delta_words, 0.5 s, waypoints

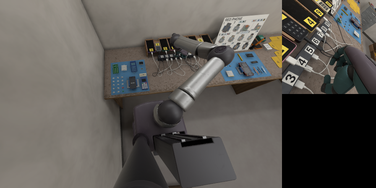R 363 706 645, 0 100 0, 99 0 12, 16, tips 17 25 106, 17 68 108, 7 44 75, -10 40 66, -22 39 60. Base. Camera 793, 0 93 36, 100 0 0

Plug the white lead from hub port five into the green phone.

R right 15 up 66 near 116 tipaway 0 close 1t500500500i500500500m500500500r500500500l500500500 B500500500
